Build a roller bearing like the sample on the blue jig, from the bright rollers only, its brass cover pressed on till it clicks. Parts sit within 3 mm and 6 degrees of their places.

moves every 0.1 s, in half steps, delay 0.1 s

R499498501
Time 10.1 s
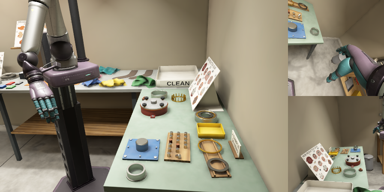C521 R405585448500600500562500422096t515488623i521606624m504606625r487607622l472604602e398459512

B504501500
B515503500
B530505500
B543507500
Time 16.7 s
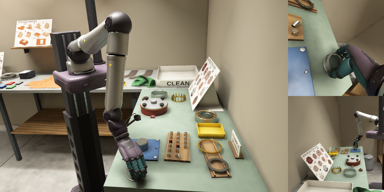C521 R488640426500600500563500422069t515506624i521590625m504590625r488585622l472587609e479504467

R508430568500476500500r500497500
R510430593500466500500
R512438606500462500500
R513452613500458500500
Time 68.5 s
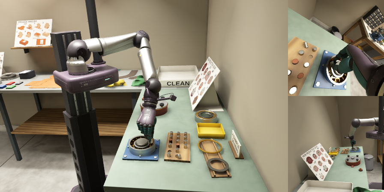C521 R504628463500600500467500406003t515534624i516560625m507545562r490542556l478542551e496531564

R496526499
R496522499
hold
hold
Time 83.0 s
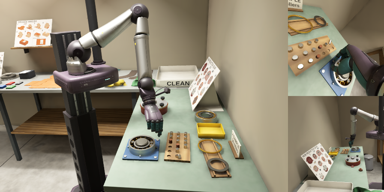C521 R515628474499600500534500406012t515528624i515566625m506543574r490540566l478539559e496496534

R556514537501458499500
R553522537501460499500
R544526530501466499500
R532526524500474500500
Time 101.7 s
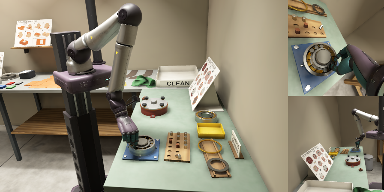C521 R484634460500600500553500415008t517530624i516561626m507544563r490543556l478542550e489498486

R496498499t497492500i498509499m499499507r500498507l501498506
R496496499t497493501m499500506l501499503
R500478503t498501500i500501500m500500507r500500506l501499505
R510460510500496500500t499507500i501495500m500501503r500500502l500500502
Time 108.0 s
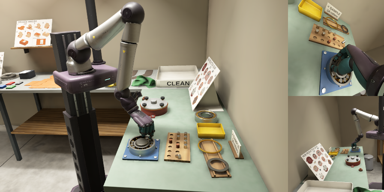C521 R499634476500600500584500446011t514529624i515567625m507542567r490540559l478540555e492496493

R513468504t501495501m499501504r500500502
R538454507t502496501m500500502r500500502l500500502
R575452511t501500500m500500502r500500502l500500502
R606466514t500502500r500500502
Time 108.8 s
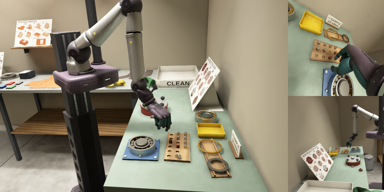C521 R522626480500600500584500446013t515527625i515567625m506543574r490540565l478539559e490488505

R573542512
R542536506
R518526502
R506514500499500499500
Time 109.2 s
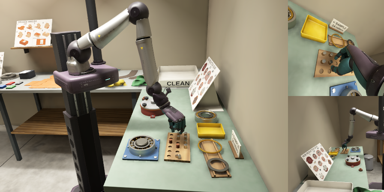C521 R538633482500600500584500446013t515527624i515567625m506543574r490540566l478539560e497497510

hold
R497502500
hold
hold
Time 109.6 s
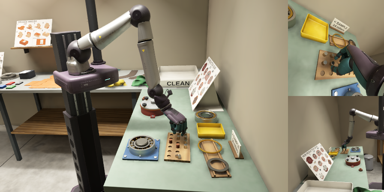C521 R539635482500600500584500446013t515527624i515567625m506543574r490540566l478539560e498499511

hold
R497512500t500505500i500495500
R499524499
R499522499t500505500i501495500
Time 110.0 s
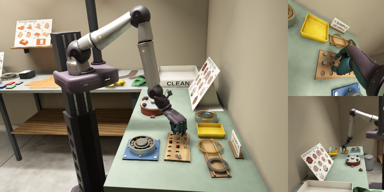C521 R539637482500600500584500446010t515529625i515565625m506543574r490540566l478539560e498499510

R499512499t500505500i501495500
Rt500505500i501495500
R496496499t500500499i500497500
R492478497t500504498i500496498
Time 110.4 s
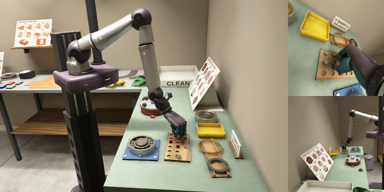C521 R539639482500600500584500446004t515533625i516561626m506543574r490540566l478539560e499502510

R483456494t501509497i501492497m500500497r500500497l501500498
R461436483t501513496i501489496
R434430470m500500497r500500497l501500497
R409438458i502490497m500500497r500500497
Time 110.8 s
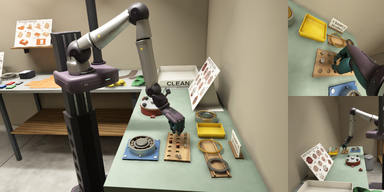C521 R533630479500600500584500446003t515534624i516560625m506544571r490540563l479539557e494493507

R393454451t501511497m500500497r500500497l500500498e448448439
R386470449m500500497r500500497l500500498
R382482448
R382490448m500500497r500500497l500501498
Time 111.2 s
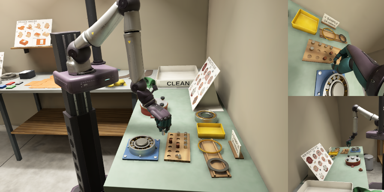C521 R517624471500600500584499446003t515534624i516560625m506544568r490540560l479539555e487487499

R382498445
R386506446m500500497r500501498l500501498
R394514452
R416518462i501489496m500501498r499501499l500501498
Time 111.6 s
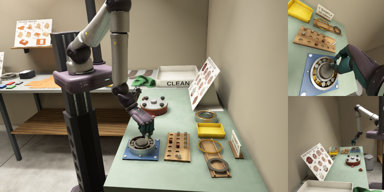C521 R495624460500600500584499446003t515534624i516560625m506544565r491541558l479541553e477486480

R439520475
R465516484
R482512493t502511497m500500499r500501499
hold
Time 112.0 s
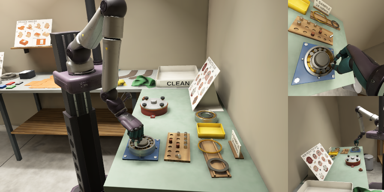C521 R487627457500600500584500446003t515534624i516560625m506545563r490541557l478541551e475489474

R497502500
R497500500
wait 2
R499502499
R500506497
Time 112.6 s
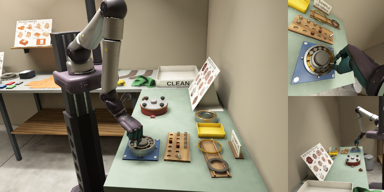C521 R487628457500600500584500446003t515534624i516559625m506545563r490542556l478541551e475490473

R500518497
R499526499
R497528500
R497520503
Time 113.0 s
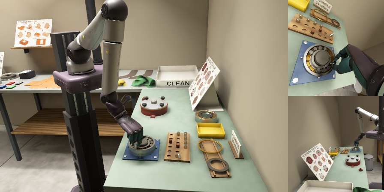C521 R487631456500600500584500446003t515534624i516559625m506545563r490542556l478541551e476493472

R497512503
hold
hold
hold
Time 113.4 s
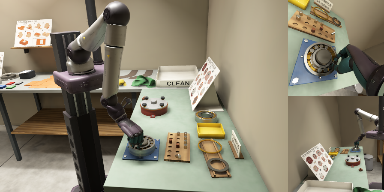C521 R487634456500600500584500446003t515534624i516559625m506545563r490542556l478541551e478496471

Rt501508498i501492498r500501500
Rt500503499i500497499
Rt500499500i500501500r500499500
Rt500497500i500503500r500499500
Rt500495500i500504500
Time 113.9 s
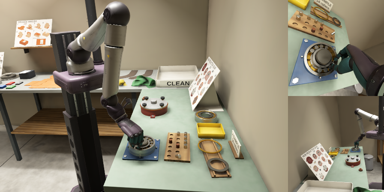C521 R487634456500600500584500446005t515533624i515561625m506545563r490542556l478541551e478496471

Rt500493500i500505500m500499505r500500503l500500503
Rt499493500m500499504r500499504l500499503
Rm500499508r500499507l501498506
R497496500t498496500i499502500
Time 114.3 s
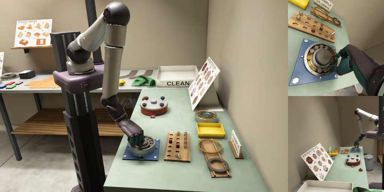C521 R487634457500600500584500446012t516528624i516566625m506544566r490541559l478541553e478496471

R503478500t498496501m500501504r500500504l500500503e498478516
R516458502m500500502l500500502
R547444505500496500500t499502500i500497500m500500502r500500502
R579444509500494500500t501509498i501492498m499500500r500500499l501500500
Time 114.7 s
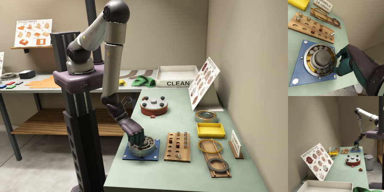C521 R488631457500600500584500446017t515524625i515568625m507544572r490541565l478540558e477493473

R607460512500492500500t500502500i500499500m500500502r500500501l500500501
R620476514500492500500t500499500
R626494514500492500500
R626504514500492500500t500499500
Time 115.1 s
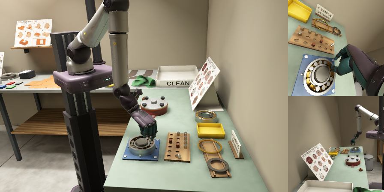C521 R507623459500600500587500450012t515527624i515566625m507543574r490541566l478539559e479485484

R624516515500494500500i500501500
R621526515499494499500
R614534514499494499500
R605542512499494499500
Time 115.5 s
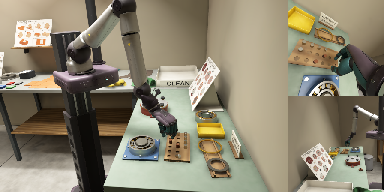C521 R527626461500600500588500453013t515527624i515567625m507543574r490541566l478539560e485489488

R579540509500494500500
R551536506
R525526503
R510518502
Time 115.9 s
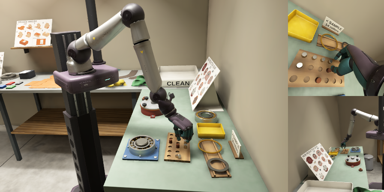C521 R543634463499600500590501456013t515527624i515567625m507543574r490541566l478539560e492500491

hold
hold
R497500500
hold
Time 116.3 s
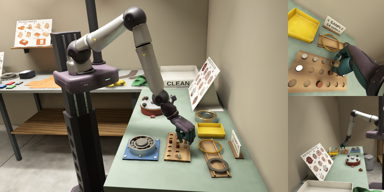C521 R544635463500600500590500457013t515527624i515567625m507543574r490541566l478539560e493501491

hold
hold
R497512500t500504500i500495500
R496524499
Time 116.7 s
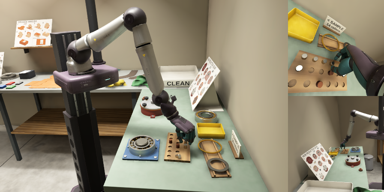C521 R544636463500600500590500456013t515527624i515567625m507543574r490541566l478539560e493501491

R496524499t500504500i500495500
Rt500503500i500495500
Rt500503500i501495500
R497494500t500503500i501494500
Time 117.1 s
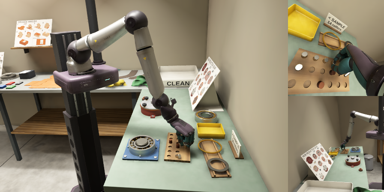C521 R544639463500600500590500456005t515531624i515561626m507543574r490541566l478539560e494504490

R494474500t500501500i500497499
R486452497500496500500t501505499i501493498m500500499r500500499l501500499
R453438487500486500500t501510497i502490496m500500497r500500497l501500497
R414440478500476500500t501512496i502489496e423436427
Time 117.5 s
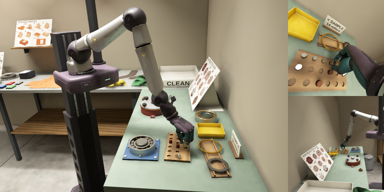C521 R542633462500600500591500459004t515532624i516558626m507543573r490541565l479539558e491498488

R383452472501472499500t501513496i502488496m500500497r500500497l501500497e408442411
R369466475501472499500m500500497r500500497l500500498e403454413
R363478483501474499500m500500497r500500497l500500498
R362488487500476500500m500500497r500500497l500500498
